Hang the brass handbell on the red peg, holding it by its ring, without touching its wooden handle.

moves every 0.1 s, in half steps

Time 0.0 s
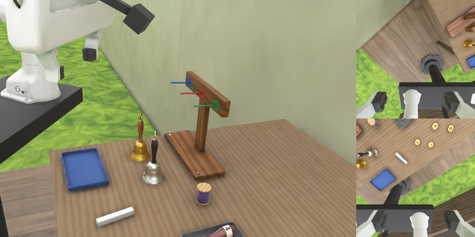C527 R465542364500600500475500403080e347477385 L504530520500600500475500403080e390477558

R500500500500500500496
R501502508500498498500
R501506518499498496490
R502514539497496493500
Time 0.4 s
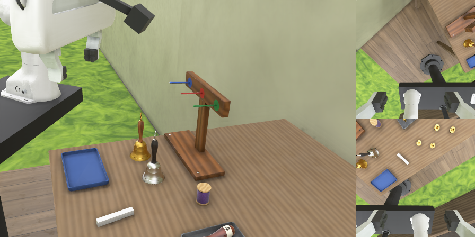C527 R465543367502600499477500403071e346477386 L504530520500600500475500403080e390477558

R505522559497494491483
R506528578497494491500
R508532588498494489494
R507534594500494490500
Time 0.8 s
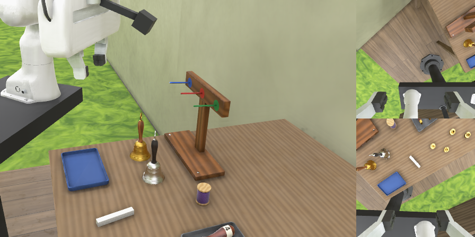C527 R466550385509600498481500402057e344476389 L504530520500600500475500403080e390477558

R507536596500494490494
R509538597498494489500
R509540597498494489493
R509542595500494490500
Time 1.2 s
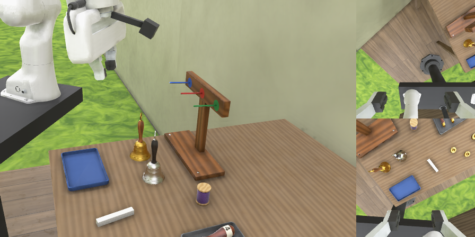C527 R468558406517599497485499401044e345477391 L504530520500600500475500403080e390477558

R509542595500494490500
R512544593500494490500
R512548591500494490500
R511550583500494488500
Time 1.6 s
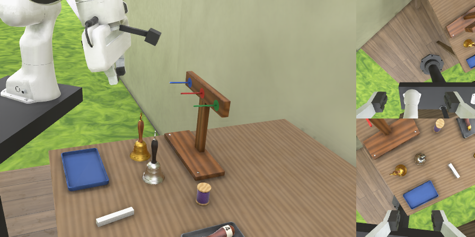C527 R471568427524597497489500401044e351478394 L504530520500600500475500403080e390477558

R515550573500494488500
R515548559500494490500
R516544539500494490500
R513534522500494490500
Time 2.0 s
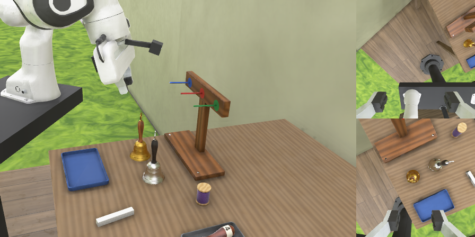C527 R474578439532595498494500400044e360481397 L504530520500600500475500403080e390477558

R509524507501496494500
R506514501501498496500
hold
R500502500
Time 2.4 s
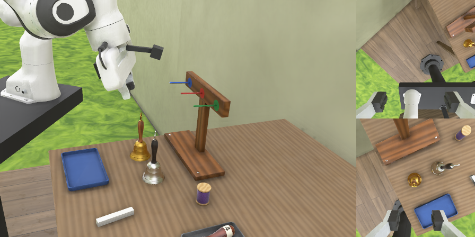C527 R475581439534594498495500400044e362483397 L504530520500600500475500403080e390477558

hold
hold
R502504500
R506512501
R512526502
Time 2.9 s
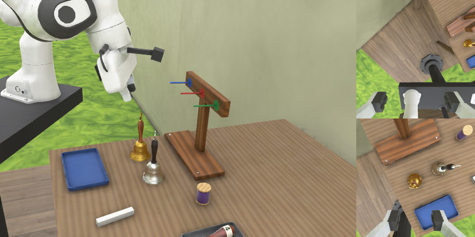C527 R475582439534594498495500400044e363483397 L504530520500600500475500403080e390477558

R520538503
R522546501
R522546499500502500500
R518540501
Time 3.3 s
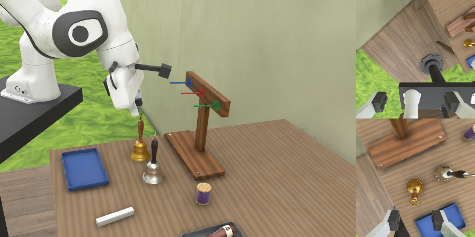C527 R480593440534594498494500400044e372488398 L504530520500600500475500403080e390477558

R514532502
R508524499
R506516499
R502508500
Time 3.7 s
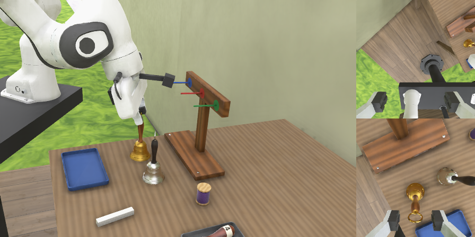C527 R482597440534594498494500400044e376491399 L504530520500600500475500403080e390477558

R500502500
hold
R500500500500502500460
R500500500500502500460
R500500500500500500460
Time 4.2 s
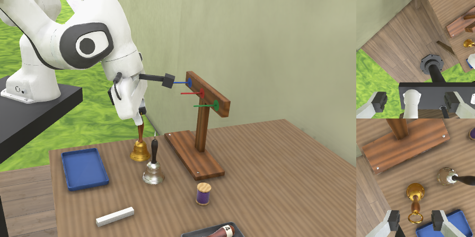C527 R482598440534594497493500400044e376491399 L504530520500600500475500403080e390477558

hold
hold
R500500500500500500468
hold
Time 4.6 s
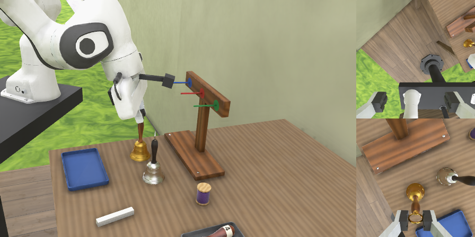C527 R482598440534594498493500400019e376491399 L504530520500600500475500403080e390477558

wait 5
R500492500500494500500
R500482500500488500500
R500466500500482498500
R504454501500480500500
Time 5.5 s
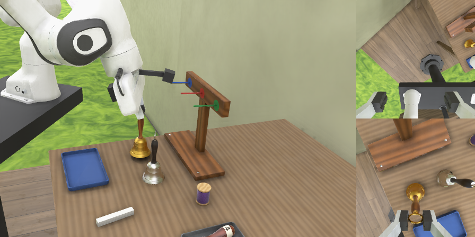C527 R482594440535594500502500400019e374489397 L504530520500600500475500403080e390477558

R520442499502478500500
R537438498502478500500
R550456494500480500500
R556474495500480500500
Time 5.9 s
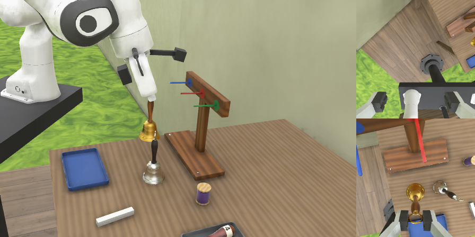C527 R489582439534594507519500402019e374489394 L504530520500600500475500403080e390477558

R552492494500478500500
R543496495500478498500
R529498498502484498500
R517500497500492498500
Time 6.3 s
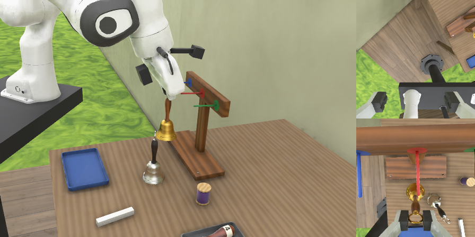C527 R498581438532594512534500406019e380493392 L504530520500600500475500403080e390477558

R506500499500496498500
hold
hold
hold
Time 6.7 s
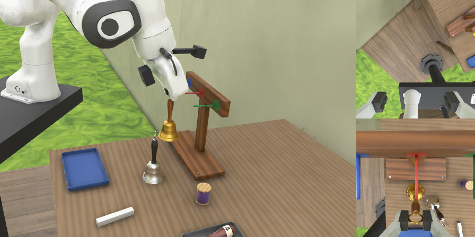C527 R500581438532594513536500407019e381494391 L504530520500600500475500403080e390477558

R508500501
R517500505
R527502510500500502500
R534502514
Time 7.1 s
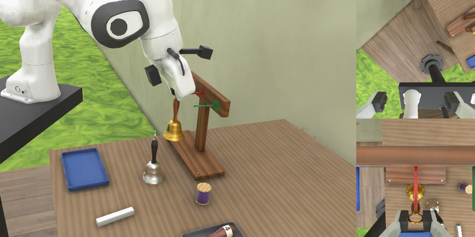C527 R504581440532594513536500407019e384496392 L504530520500600500475500403080e390477558

R534502514
R531504511
R525504510
R517506507
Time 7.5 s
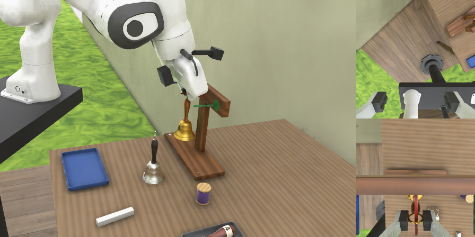C527 R510582442531594513536500407019e389501393 L504530520500600500475500403080e390477558

R510506504
R504504501
R502502502
hold
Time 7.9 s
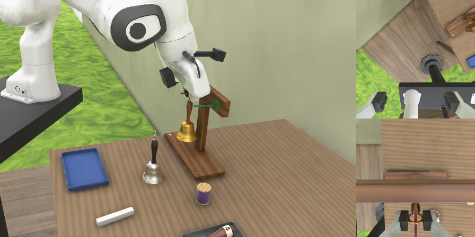C527 R512583443532594513536500407019e390503394 L504530520500600500475500403080e390477558

hold
hold
R500502500500500500525
hold
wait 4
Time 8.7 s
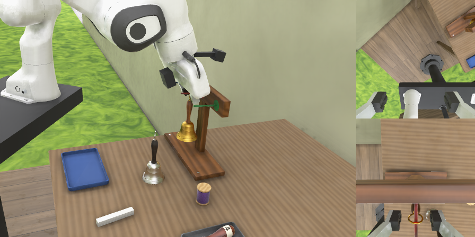C527 R512583443532594513536500407044e390503394 L504530520500600500475500403080e390477558

hold
hold
R496494497
R487488494
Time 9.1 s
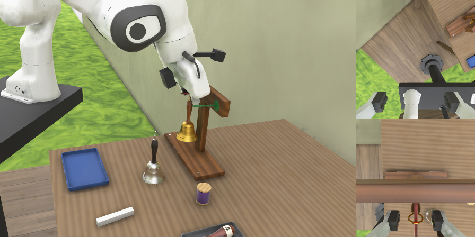C527 R511583442532594513536500407044e390503394 L504530520500600500475500403080e390477558

R473474490
R458460485
R449452480
R447450477
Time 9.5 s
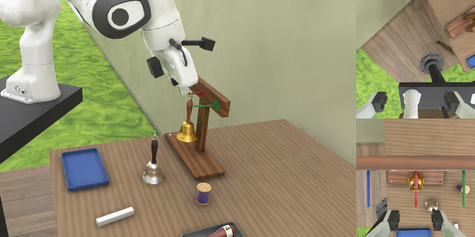C527 R503575439532594513536500407044e381494392 L504530520500600500475500403080e390477558

R454458481
R468472487
R483486495
hold
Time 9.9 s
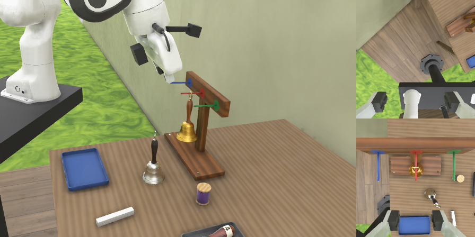C527 R495568436532594513536500407044e373488391 L504530520500600500475500403080e390477558

hold
hold
R500500500
hold
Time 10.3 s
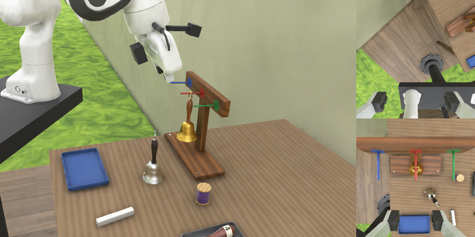C527 R495568436532594513536500407044e373488391 L504530520500600500475500403080e390477558

hold
hold
hold
hold
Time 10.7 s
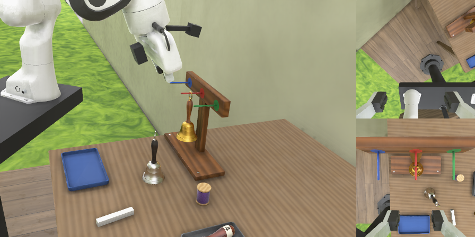C527 R495568436532594513536500407044e373488391 L504530520500600500475500403080e390477558

done
